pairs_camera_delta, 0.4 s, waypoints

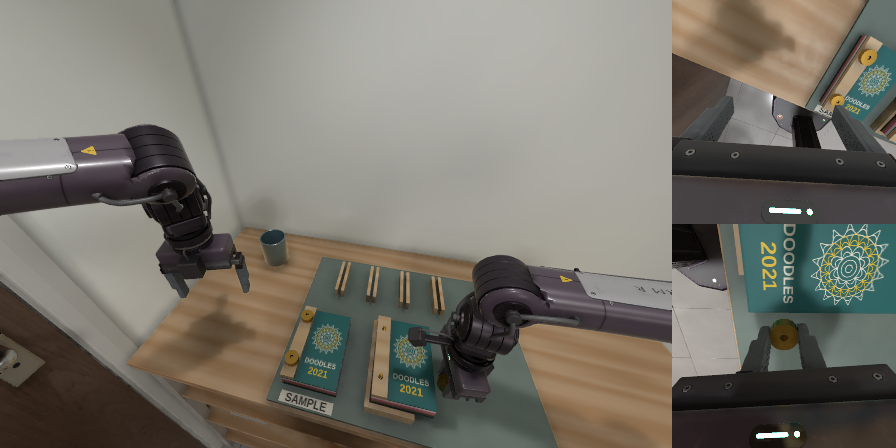R 223 319 490, 0 80 60, 12 -59 80, 29. L -244 128 489, 0 80 60, 99 -6 9, 110. Base. Camera 659, 0 -80 -60

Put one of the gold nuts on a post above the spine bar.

R: position x=-68 y=-27 z=-2 rotation rx=-0.1 ry=-19.7 rz=-14.6 grip=-4 | L: position x=+0 y=+0 z=+0 | base forward=+0 left=+0 turn_left=+0.0
